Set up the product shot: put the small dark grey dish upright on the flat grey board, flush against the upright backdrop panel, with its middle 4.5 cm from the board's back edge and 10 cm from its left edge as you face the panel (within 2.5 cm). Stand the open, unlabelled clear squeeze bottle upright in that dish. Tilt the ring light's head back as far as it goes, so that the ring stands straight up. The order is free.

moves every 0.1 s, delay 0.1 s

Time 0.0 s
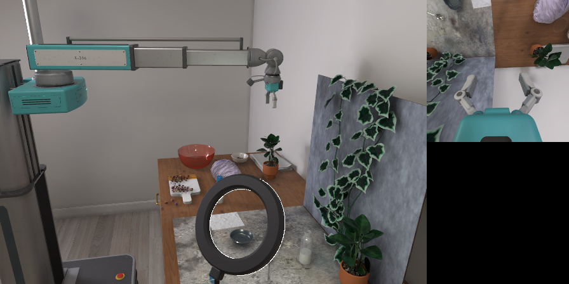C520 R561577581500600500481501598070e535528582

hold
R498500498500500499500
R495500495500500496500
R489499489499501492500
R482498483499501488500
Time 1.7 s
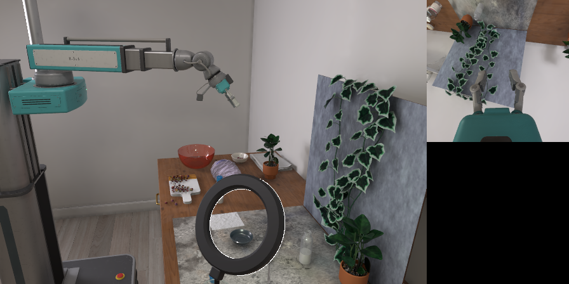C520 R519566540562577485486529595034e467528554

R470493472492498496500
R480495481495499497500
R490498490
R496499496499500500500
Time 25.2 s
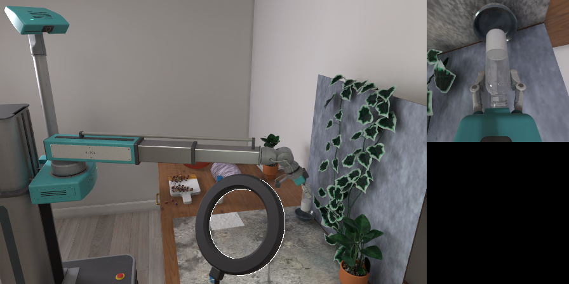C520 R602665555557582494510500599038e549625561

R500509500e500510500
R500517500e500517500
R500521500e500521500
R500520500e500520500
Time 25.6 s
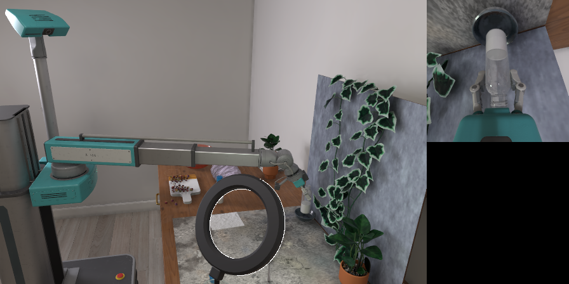C520 R602669555557582494510500599038e549629561

R499514500e500514500
hold
hold
hold
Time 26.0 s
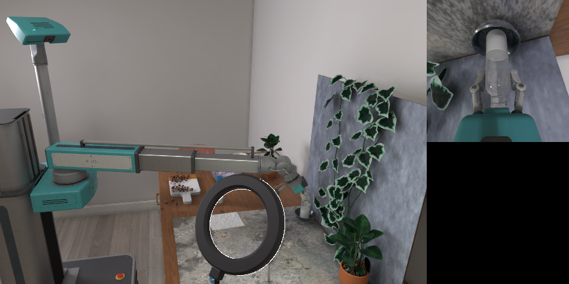C520 R602675555557582494510500599039e549635561

R500500500
hold
R500500500500500500523
hold
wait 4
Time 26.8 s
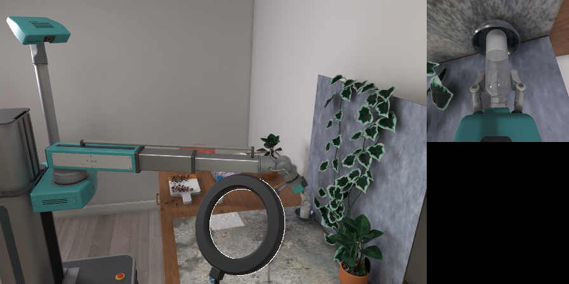C520 R602675555557582494510500599038e549635561

hold
hold
hold
hold
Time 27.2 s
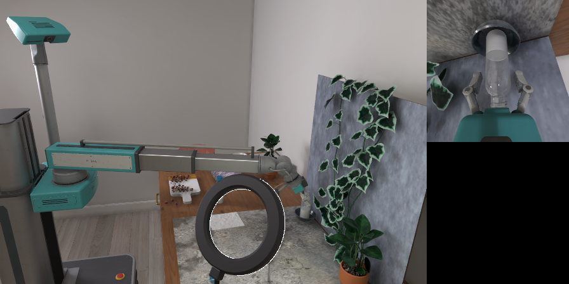C520 R602675555557582494510500599058e549635561

R498500500
R493500501
R486499501
R477499501
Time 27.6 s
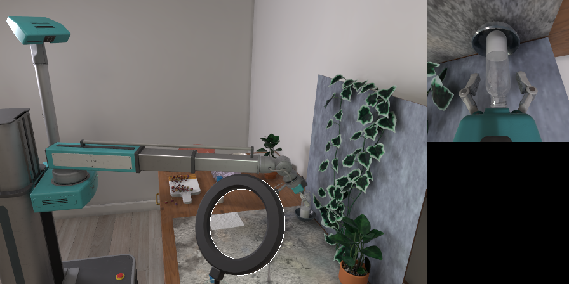C520 R601675555557582494510500599062e548635561

R471498496498499499500
R471496484494497498500
R477494470490495496500
R485491454485492494500
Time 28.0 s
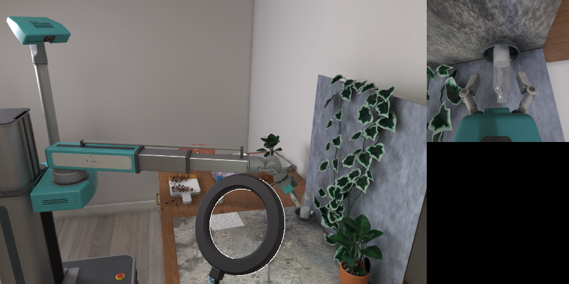C520 R590674552559581492508504600062e536635560

R490489443480491493500
R491487438477490494500
R490485437476490495500
R488483437476491496500
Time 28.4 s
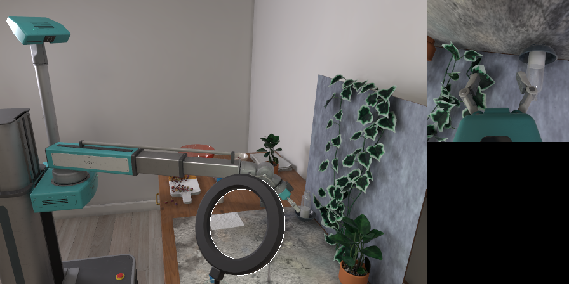C520 R584670530567571479497531595062e527635545

R485483437474491496500
R483482439473492497500
R481481440472492499500
R479480441472492500500
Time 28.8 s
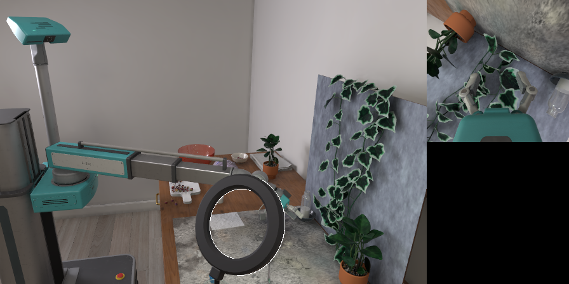C520 R578663503574557465487564576062e518635528

R476479441471493501500
R474479444470494502500
R472479446469494503500
R470478447469495504500
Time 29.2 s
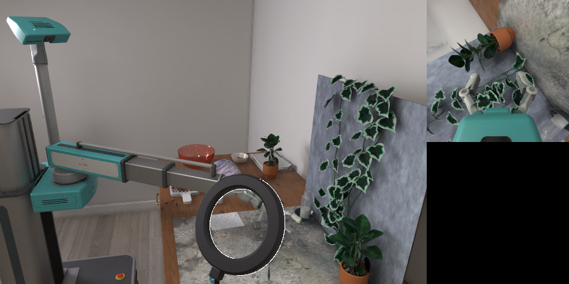C520 R568654478578540452479589541062e507635511

R469478450469495505500
R468478452468496506500
R466479454468497507500
R465479458469498508500
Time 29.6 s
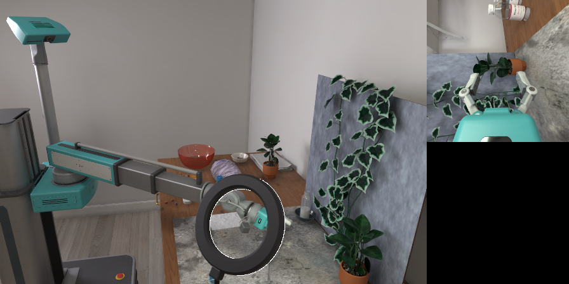C520 R555645456580522444471595495062e494635496

R463482459470499509500
R460487459472501512500
R460488462472501513500
R463481469469499510500
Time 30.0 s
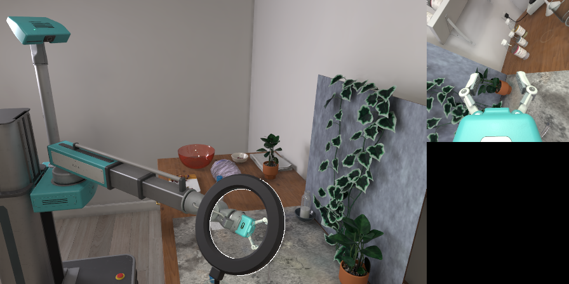C520 R539638438579507439458579455062e481635483

R465476474467497508500
R463478474467498509500
R461482475469501510500
R461484477470502510500
